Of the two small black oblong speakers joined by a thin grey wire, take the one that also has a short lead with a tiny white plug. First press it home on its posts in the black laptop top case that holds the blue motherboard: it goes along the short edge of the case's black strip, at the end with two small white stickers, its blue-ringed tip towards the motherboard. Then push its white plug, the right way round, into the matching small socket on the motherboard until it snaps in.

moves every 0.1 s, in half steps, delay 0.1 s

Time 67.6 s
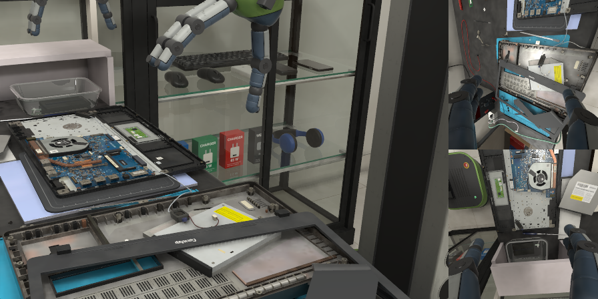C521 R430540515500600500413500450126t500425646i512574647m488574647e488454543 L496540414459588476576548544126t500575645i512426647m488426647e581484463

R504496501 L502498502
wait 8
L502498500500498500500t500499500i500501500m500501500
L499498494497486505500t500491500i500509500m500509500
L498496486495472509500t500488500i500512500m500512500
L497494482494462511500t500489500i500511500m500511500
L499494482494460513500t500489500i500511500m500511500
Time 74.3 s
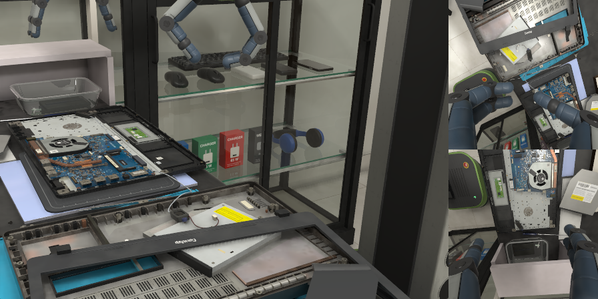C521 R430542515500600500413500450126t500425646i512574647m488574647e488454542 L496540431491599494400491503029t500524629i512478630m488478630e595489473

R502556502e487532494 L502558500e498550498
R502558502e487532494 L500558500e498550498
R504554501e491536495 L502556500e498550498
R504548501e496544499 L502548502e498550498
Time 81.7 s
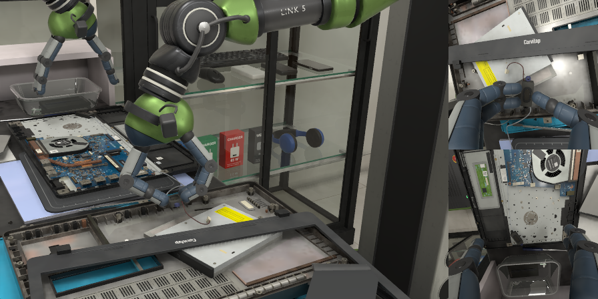C521 R430568515500600500413500450126t500425646i512574647m488574647e488481543 L486584418524595480404520480014t500521629i512490630m488490630e568506463

hold
L504486510510508508500
L505472517519514517500
L508464525526520522500
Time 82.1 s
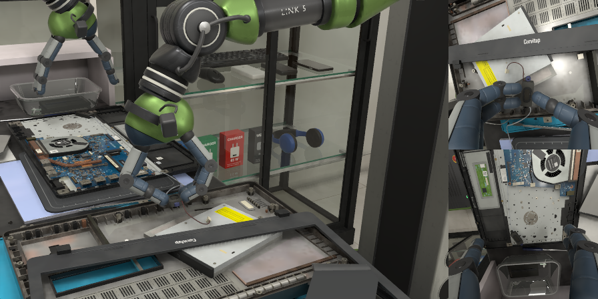C521 R430568515500600500413500450126t500425646i512574647m488574647e488481543 L486583418523595481404519481014t500521629i512490630m488490630e569506464

L507462529526524522500
L503468538521530519500
L498476545517534515500
L494486550512538508500
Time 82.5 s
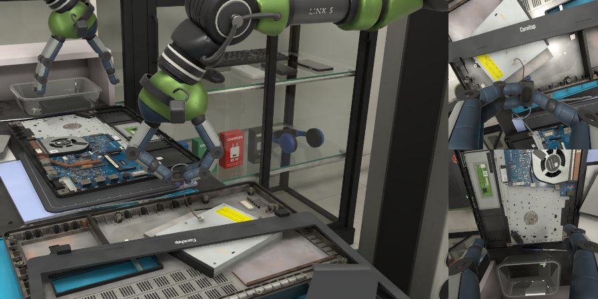C521 R430568515500600500413500450126t500425646i512574647m488574647e488482543 L486577424508599493400508498014t500521629i512490630m488490630e577510465

L493492552507542503500
L491496554502542502500
L491498556502542500500
L493500554502542500500
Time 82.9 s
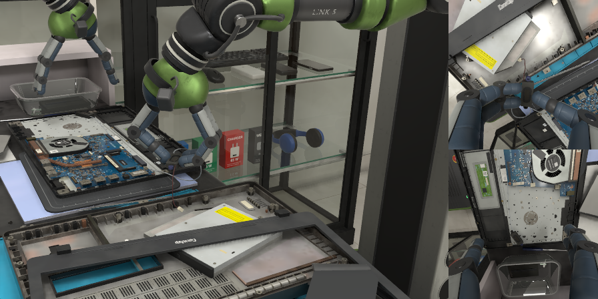C521 R430568515500600500413500450126t500425646i512574647m488574647e488481543 L485575433504600497403504523014t500521629i512490630m488490630e579511466

L495502552502544500500
L496504547500544500500
L496506545500544500500
L495508543500542500500
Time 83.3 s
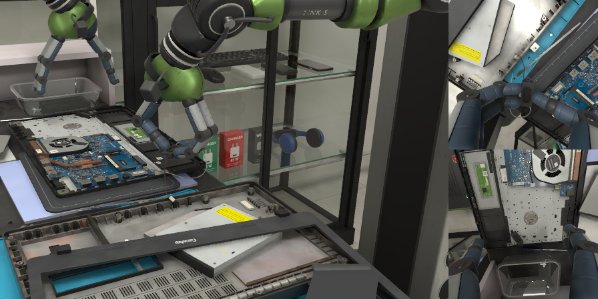C521 R430568515500600500413500450126t500425646i512574647m488574647e488481543 L483576442503600496412504548014t500521629i512490630m488490630e578511467

L497510543502542500500
L501512540500542500500
L505516540500540500500
L508520535500534500500
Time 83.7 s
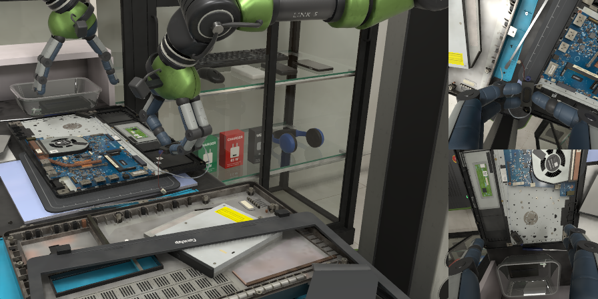C521 R430568515500600500413500450126t500425646i512574647m488574647e488481543 L482578450502600495428505570014t500521629i512490630m488490630e576510468

L509520531502528500500
L513522526502522500500
L514524522500518500500
L514524520498516500500
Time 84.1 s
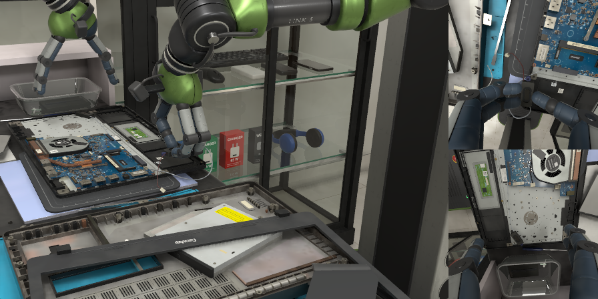C521 R430568515500600500413500450126t500425646i512574647m488574647e488481543 L484582456501600495443505582014t500521629i512490630m488490630e575510469

L513522518496514499500
L513520516493512495500
L513518514491510493500
L508512509
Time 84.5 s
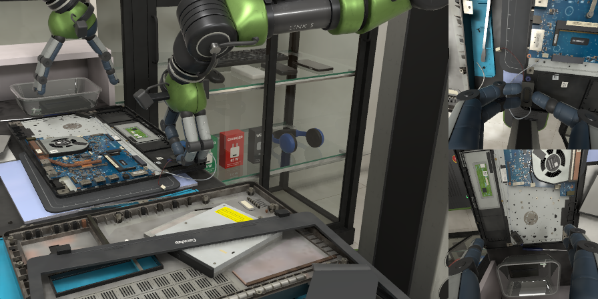C521 R430568515500600500413500450126t500425646i512574647m488574647e488481543 L486586459502600493451507587014t500521629i512490630m488490630e575510470

hold
hold
hold
hold
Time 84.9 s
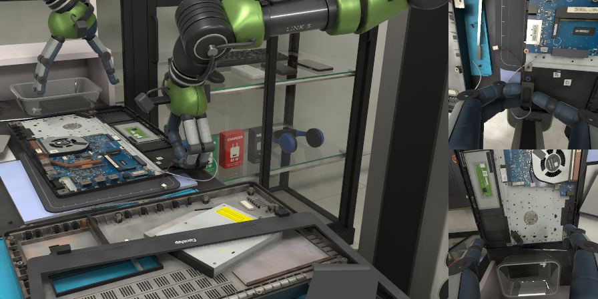C521 R430568515500600500413500450126t500425646i512574647m488574647e488481543 L487588460504599490453511588014t500521629i512490630m488490630e575510471

hold
hold
hold
hold
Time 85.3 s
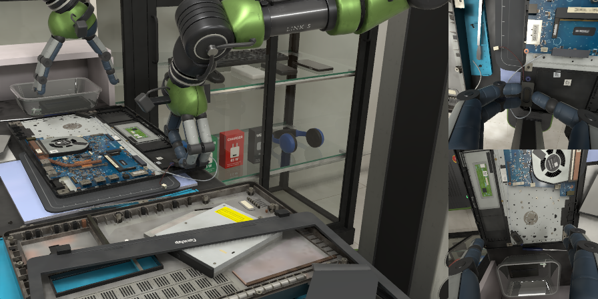C521 R430568515500600500413500450126t500425646i512574647m488574647e488481543 L487588460504599490453511588014t500521629i512490630m488490630e575510471

hold
hold
L504502501500500498500
L504504501499498496500
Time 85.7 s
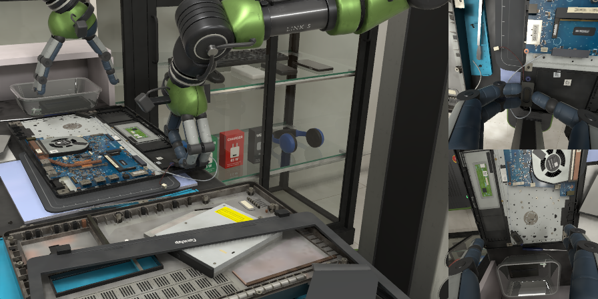C521 R430568515500600500413500450126t500425646i512574647m488574647e488481543 L487588460504599490453511588014t500521629i512490630m488490630e575510471

L502506502
L502504500500500498500
L502504500
hold
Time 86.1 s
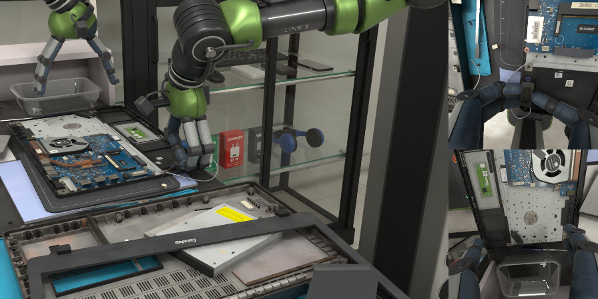C521 R430568515500600500413500450126t500425646i512574647m488574647e488481543 L487589460506599490453512587014t500521629i512490630m488490630e574510471

hold
L502502500
hold
hold
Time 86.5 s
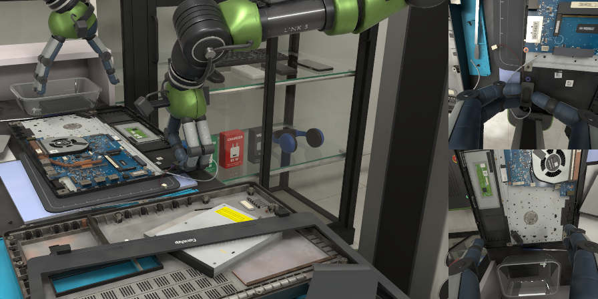C521 R430568515500600500413500450126t500425646i512574647m488574647e488481543 L487589460506599490453512587014t500520629i512489630m488490630e574510471

hold
L502502500502500500500
L502500500502500502500
L504500499504500501500
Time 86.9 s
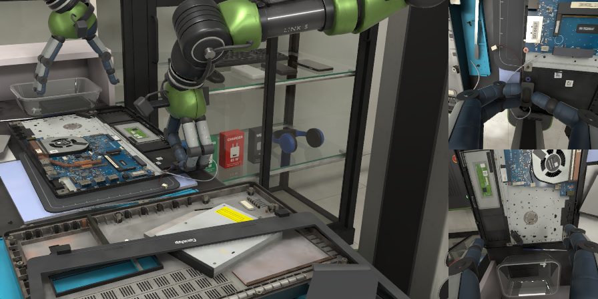C521 R430568515500600500413500450126t500425646i512574647m488574647e488481543 L487589460506599490453512587014t500520629i512489630m488490630e573510471

L504500499
hold
L502502500
hold
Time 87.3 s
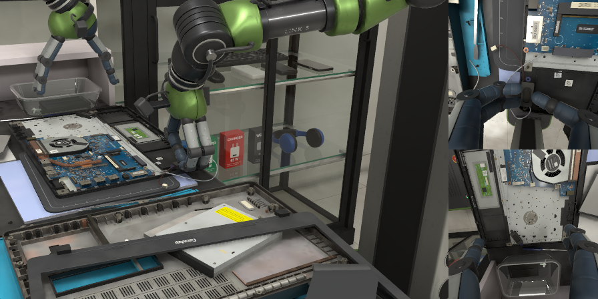C521 R430568515500600500413500450126t500425646i512574647m488574647e488481543 L487589460505600492453510588014t500521629i512490630m488490630e574510470

hold
hold
Lt500499500
hold
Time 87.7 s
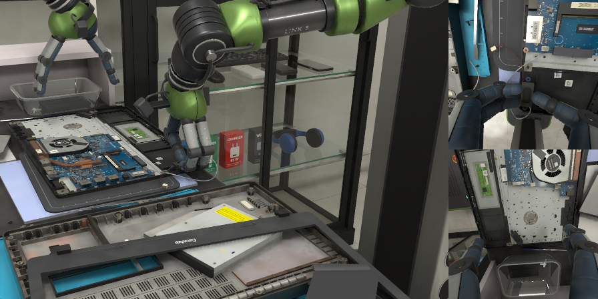C521 R430568515500600500413500450126t500425646i512574647m488574647e488481543 L487589460505600492453510588014t500521629i512490630m488490630e573510470

Lt500501500i500499500m500499500
Lt500502500i500498500m500498500
Lt500503500i500497500m500497500
hold
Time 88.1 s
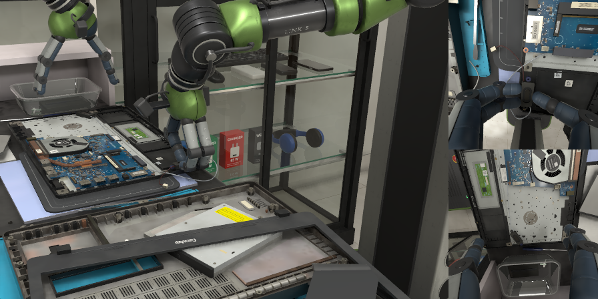C521 R430568515500600500413500450126t500425646i512574647m488574647e488481543 L487589460505600492453510588016t500522629i512489629m488490629e573510470

Li500497501m500497501
hold
Lt500501500i500498501m500498501
Lt500501500i500498501m500498501
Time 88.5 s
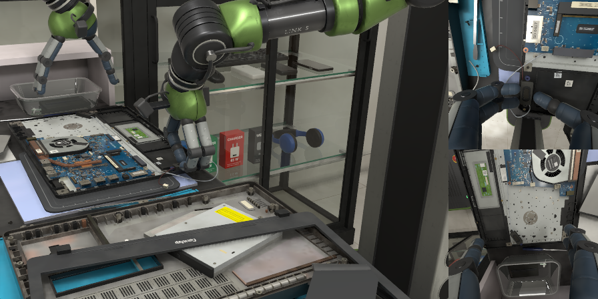C521 R430568515500600500413500450126t500425646i512574647m488574647e488481543 L487589460505600492453510588019t500524629i512487629m488488629e573510470

hold
hold
Lm500501500
Li500501500m500501500
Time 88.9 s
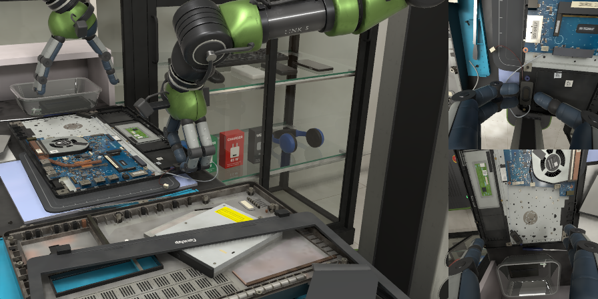C521 R430568515500600500413500450126t500425646i512574647m488574647e488481543 L487589460505600492453510588021t500524628i512486630m488486630e573510470

hold
hold
Lt500501501
hold
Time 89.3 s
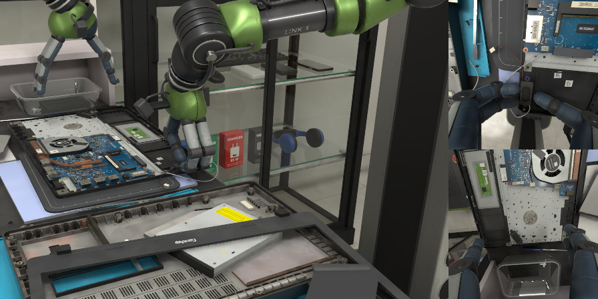C521 R430568515500600500413500450126t500425646i512574647m488574647e488481543 L487589460505600492453510588020t500524628i512486630m488487630e573510470

hold
hold
hold
hold
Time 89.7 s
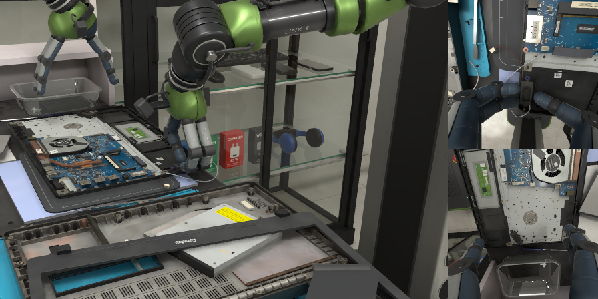C521 R430568515500600500413500450126t500425646i512574647m488574647e488481543 L487589460505600492453510588021t500524629i512486630m488487630e574510470

hold
hold
hold
hold
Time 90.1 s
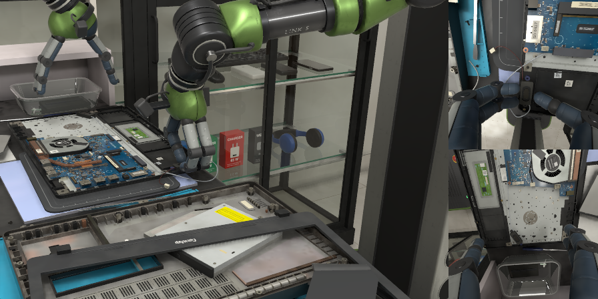C521 R430568515500600500413500450126t500425646i512574647m488574647e488481543 L487589460505600492453510588021t500524629i512486630m488487630e574510470

hold
Lt500501501
hold
L502496500503498504500
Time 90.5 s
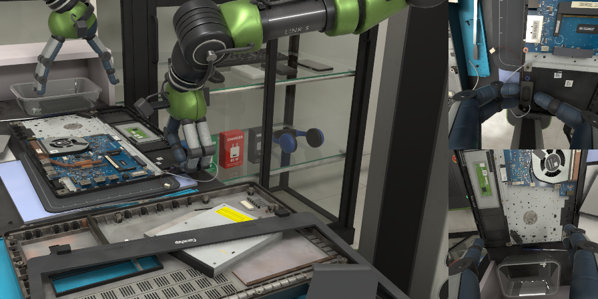C521 R430568515500600500413500450126t500425646i512574647m488574647e488481543 L487589460505600492453509588020t500524629i512486630m488487630e574510470

L504490499507496507500
L504484497512496508500
L502480498514496508500t500498500i500495500m500495500
L499486504t500496500
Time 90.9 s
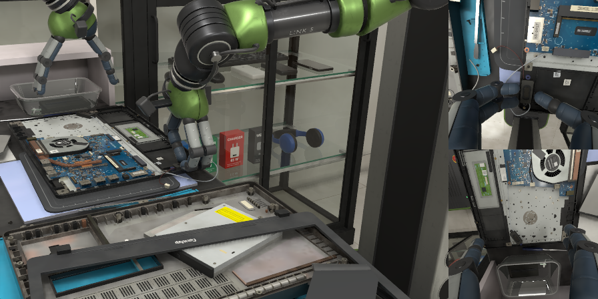C521 R430568515500600500413500450126t500425646i512574647m488574647e488481543 L487588460502600496451505587021t500525629i512486630m488487630e575510470

L492492514505498503500t500496500m500495501
L487498518i500498501
L485500521
L489500516m500499500
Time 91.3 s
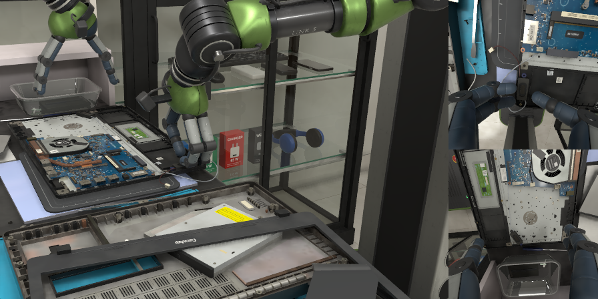C521 R430568515500600500413500450126t500425646i512574647m488574647e488481543 L486587462500600500450500587022t500521629i512482630m488482631e576510470

hold
hold
hold
hold
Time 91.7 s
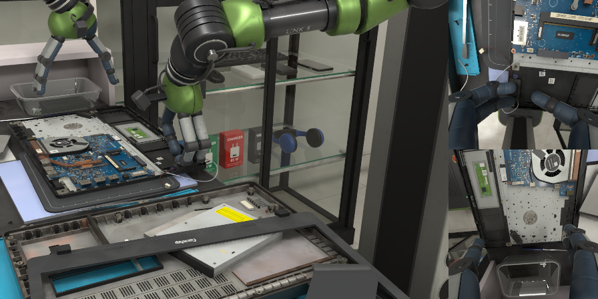C521 R430568515500600500413500450126t500425646i512574647m488574647e488481543 L484587464500600500450500587023t500521629i512481631m488481631e574510470

hold
hold
hold
L501500504
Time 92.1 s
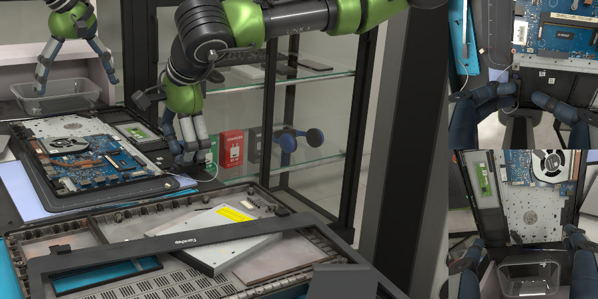C521 R430568515500600500413500450126t500425646i512574647m488574647e488481543 L484587464500600500450500587023t500521629i512481631m488481631e574510470

L499502506
L499506504
L498508502
L500508500
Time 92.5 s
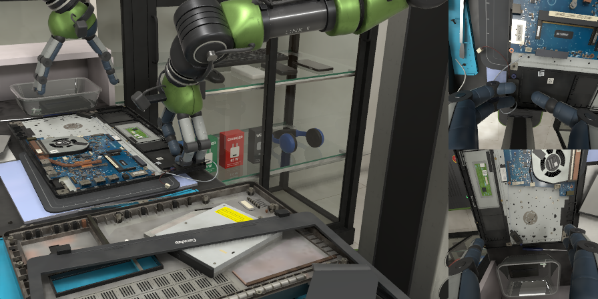C521 R430568515500600500413500450126t500425646i512574647m488574647e488481543 L484587464500600500450500587023t500521629i512481631m488481631e574510470

L502508500
L502512502i500499500
L502514502
hold
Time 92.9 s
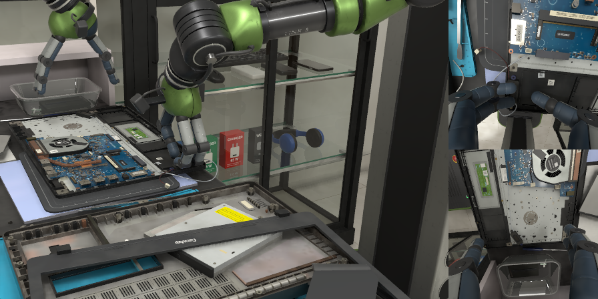C521 R430568515500600500413500450126t500425646i512574647m488574647e488481543 L483588464500600500450500586022t500521629i512482630m488481629e573509470

Lm500499502
L502506502i500498502
L502502502i500498503m500499503
L502492502
